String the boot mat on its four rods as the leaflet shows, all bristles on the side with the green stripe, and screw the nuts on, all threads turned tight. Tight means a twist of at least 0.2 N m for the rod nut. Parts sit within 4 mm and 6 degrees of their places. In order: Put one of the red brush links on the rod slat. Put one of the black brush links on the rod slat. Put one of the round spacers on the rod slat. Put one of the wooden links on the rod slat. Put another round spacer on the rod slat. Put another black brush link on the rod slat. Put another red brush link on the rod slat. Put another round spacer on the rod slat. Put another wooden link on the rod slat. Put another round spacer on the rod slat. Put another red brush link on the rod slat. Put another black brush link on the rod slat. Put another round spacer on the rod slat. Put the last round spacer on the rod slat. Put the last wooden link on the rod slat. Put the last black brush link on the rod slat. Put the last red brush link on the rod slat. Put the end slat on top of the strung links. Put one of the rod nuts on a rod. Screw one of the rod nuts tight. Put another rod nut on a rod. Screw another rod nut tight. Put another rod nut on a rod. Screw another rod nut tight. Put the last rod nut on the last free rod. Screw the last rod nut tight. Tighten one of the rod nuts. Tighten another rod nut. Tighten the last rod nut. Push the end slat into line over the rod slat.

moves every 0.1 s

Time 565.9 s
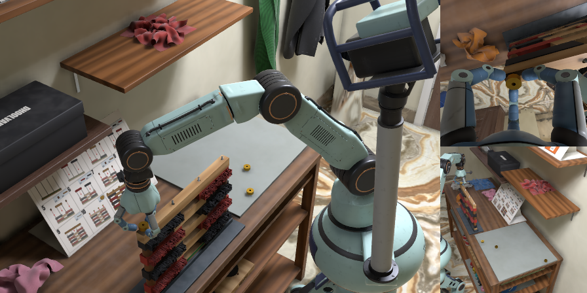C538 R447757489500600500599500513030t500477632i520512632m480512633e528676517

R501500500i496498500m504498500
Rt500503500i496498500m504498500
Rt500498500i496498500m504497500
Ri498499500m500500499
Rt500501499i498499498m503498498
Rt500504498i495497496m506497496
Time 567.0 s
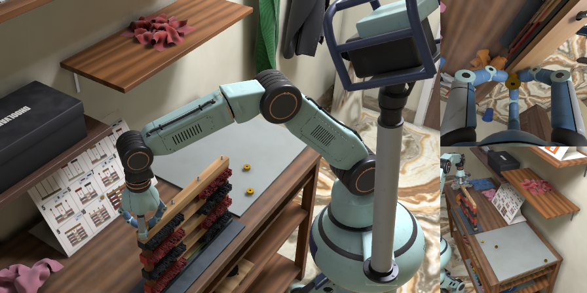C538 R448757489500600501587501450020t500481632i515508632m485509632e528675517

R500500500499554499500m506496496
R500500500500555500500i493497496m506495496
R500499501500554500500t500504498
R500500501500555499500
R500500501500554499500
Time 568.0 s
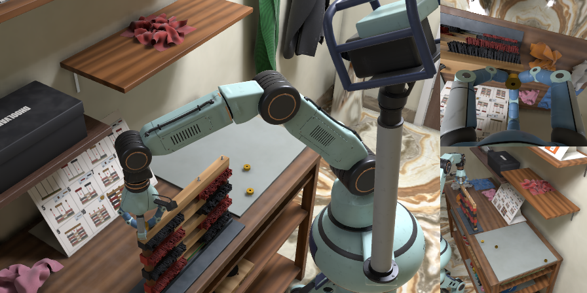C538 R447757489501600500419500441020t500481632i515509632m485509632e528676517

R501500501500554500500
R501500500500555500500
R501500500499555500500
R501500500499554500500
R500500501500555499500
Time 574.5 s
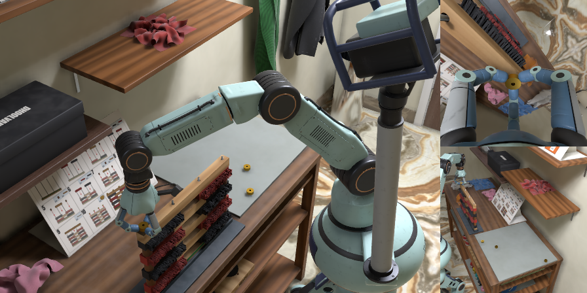C538 R448757489501600500460501408020t500481632i516509632m485509632e528676517

R500500501500555500500
R500500501500555500500
R501499500499555500500
R501500501499555500500
R501500501500555499500
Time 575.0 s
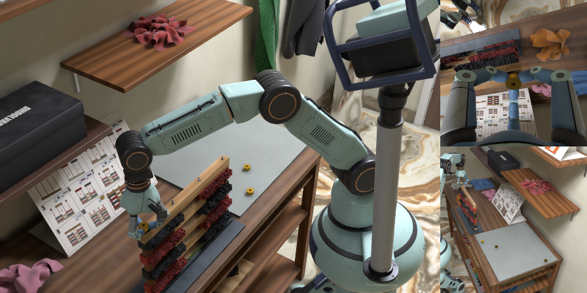C538 R447757489500600500401500489020t500481632i516509632m485509632e528676517

R500499500500554499500
R500500500500554500500
R501500501499554500500
R501500500499555500500
R500500500500555500500
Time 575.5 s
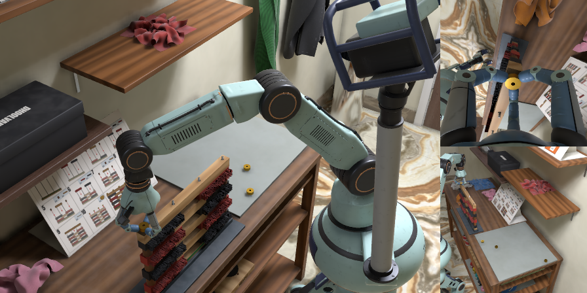C538 R448757489500600499441501581020t500481632i516509632m485509632e528676517

R500499500500554500500i493498496m505495496
R500500500500554500500
R500500500500555499500
R500500499500555499500
R500500500500555500500t500503498i495498497m504496497
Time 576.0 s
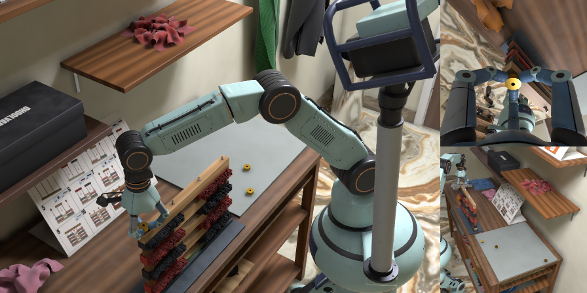C538 R448757489500600500530500596020t500481632i516509632m485509632e528676517

R500500500500555500500t500501499i498499499m502498499
R500500499500551500500t500499500i501500500m499500500
R500500499500532500500t500497500i503502500m498502500
R500500499500507500500t500496500i503502500m497502500
R500500500500478500500
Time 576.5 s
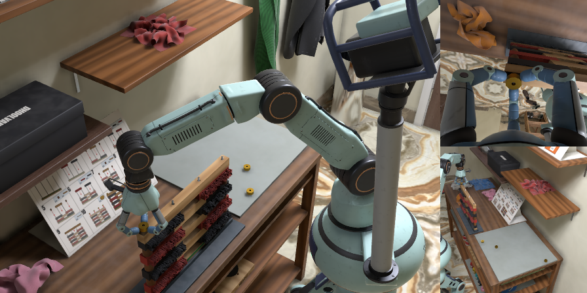C538 R448757489500600500580500560027t500478632i519511632m482510632e528675517

R500499500500456500500
R500499500500448500500i501501500m498501500
R500500500500446501500
R500500500500445501500t500500501
R500499501500445500500
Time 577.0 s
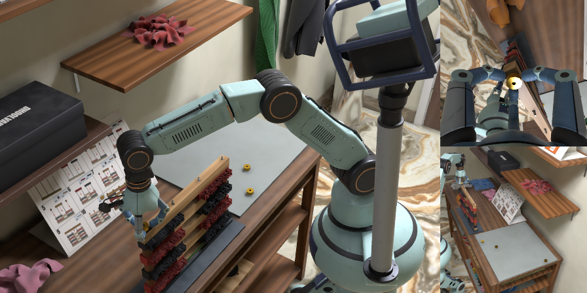C538 R448757489500600499493500600030t500477632i520512632m480512632e528675517

R500500501500446500500i501500501
R500500500500445501500
R500500500500445501500
R500500500501445500500
R500500500501445500500
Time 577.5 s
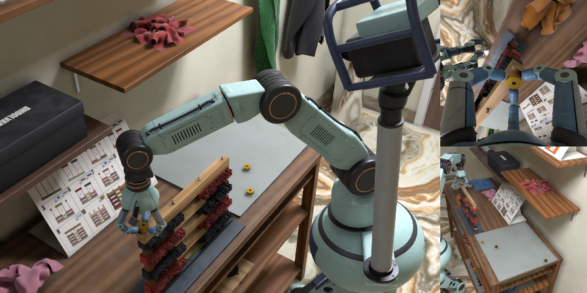C538 R448757489500600500410500544031t500477633i521512633m480512632e528676517

R500500500500445500500
R500500500500445500500
R500500500500446500500
R500500500500447500500
R500500500500446501500
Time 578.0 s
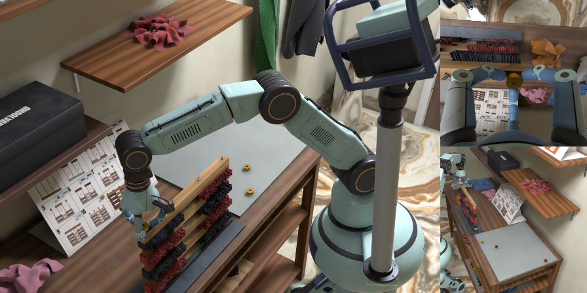C538 R448757489501600500417500445031t500477633i521512633m480512632e528676517

R500500500500445501500
R500500500500445500500
R500500500500445500500
R500500500500445501500
R500500500501446501500
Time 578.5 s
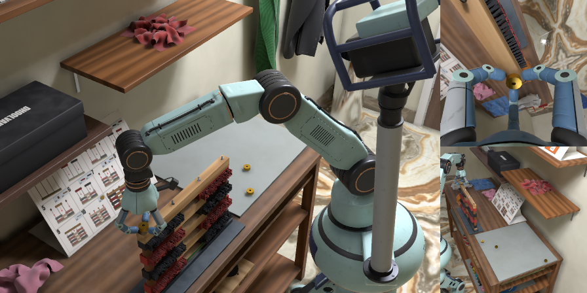C538 R448757489500600500506500400031t500477633i521512633m480512632e528676517

R500500500501445500500
R500500499500445500500
R500500500500445501500
R500500500500446501500
R500500500500445500500t500505500i495498500m504498501
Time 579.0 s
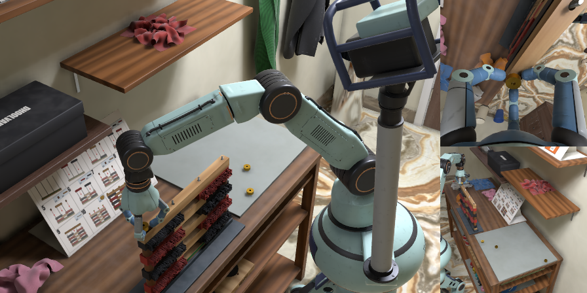C538 R448757489500600500590500455030t500477633i521512633m480512632e528676517

R500500500500446500500
R500500500500450501500t500505500i495497500
R500500500500469501500t500504500i495497500m505497500
Rt500499499i499499499m501499499
R500500500500498500500t500501498i497498497m505498497
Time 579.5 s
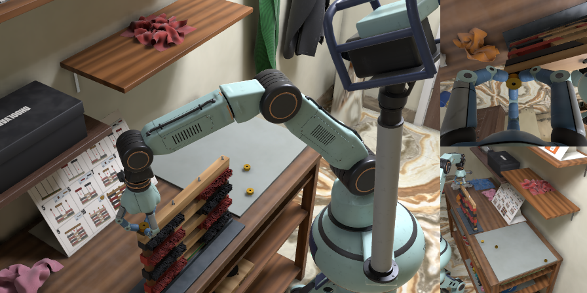C538 R448757489499600500599501513022t500481633i516509633m483509634e528675517

Rt500503497i494497495m507496495
Rt500506497i492496495m509496495
R500500500500504500500t500503498i495498497m505498497
R500499500500524500500m505498497
R501499500500544500500
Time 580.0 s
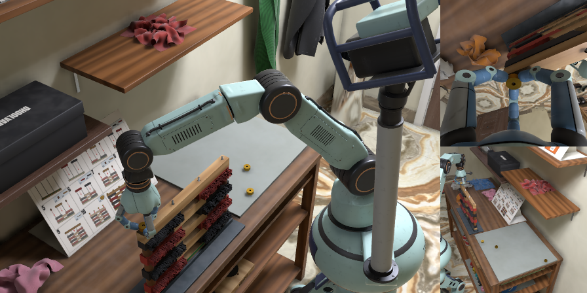C538 R447757489499600500599501488020t500481632i516508632m484509633e528675517

R501500500500552499500m505497496
R500500500500554499500t500504498i494498497m506496496
R500499500500555500500i493498496m507495495
R500499500500555500500i492498496
R500500500500554499500
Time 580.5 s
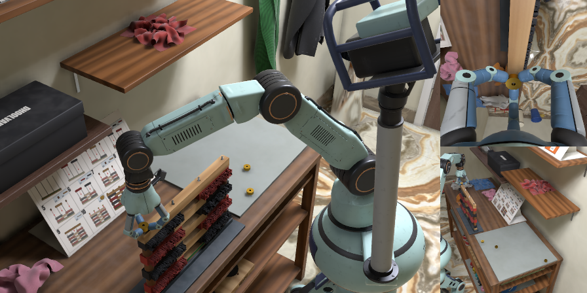C538 R448757489500600501541501409020t500482632i516508632m484509632e528676517

R500500500500554499500
R500499500500555500500
R500499500500555500500
R500500500499555500500
R500500500499555500500
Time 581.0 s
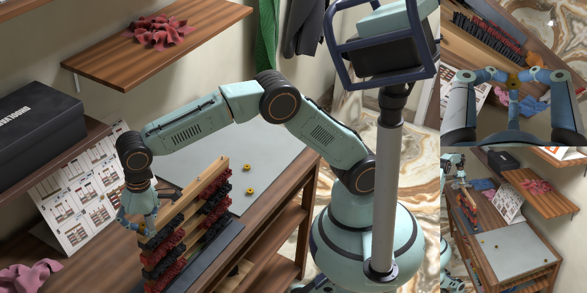C538 R448757489500600500442500419020t500482632i516508632m484509632e528676517

R500499500500555499500
R500499500500555499500
R500500500500555500500
R500500501500554500500
R500499501499555500500
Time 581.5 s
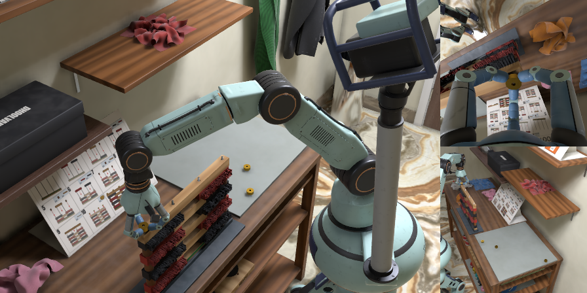C538 R448757489500600500400500510020t500482632i516508632m484509632e528676517

R500500500499554500500
R501500500500555500500
R500499501500555499500i492499496m506494496
R500499501500555499500
R501500501500554500500
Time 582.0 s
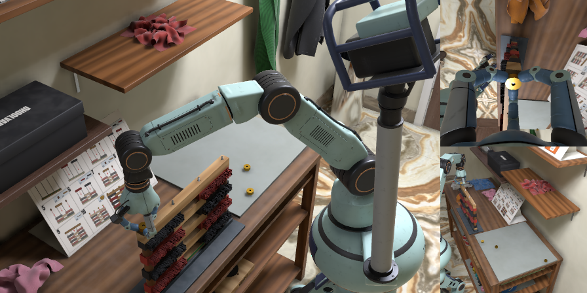C538 R447757489500600500458500591020t500482632i515508632m484509632e528676517

R501500500500555500500
R501500500500555500500
R500500500500555500500
R500500500500555500500t500503499i494499497m505496497
R500500500500554500500t500501500i498500499m502499499
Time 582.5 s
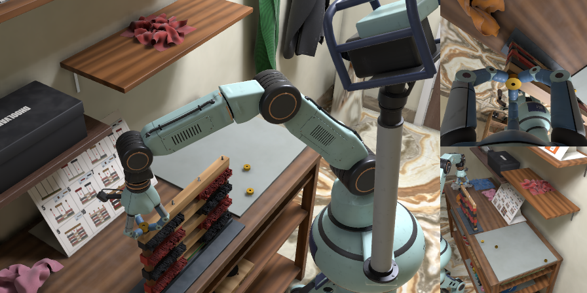C538 R447757489500600500558500581020t500481632i515508632m484508632e528676517

R501500500500551500500t500499500i501500500m499500500
R501500500500531500500t500497500i503502500m497501500
R500500500500508500500t500495500i504503500m496502500
R500500500500478500500
R500500500500455500500t500498500
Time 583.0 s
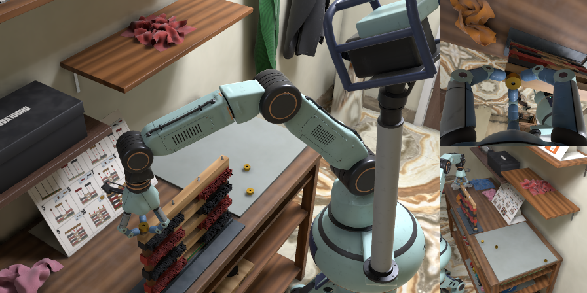C538 R448757489500600500568500573029t500476632i519511632m480511633e528675517

R500499500500447500500i502501500
R500500500500445501500i501501500m500501500
R500500500500445501500
R500500500500445500500
R499500500500445500500
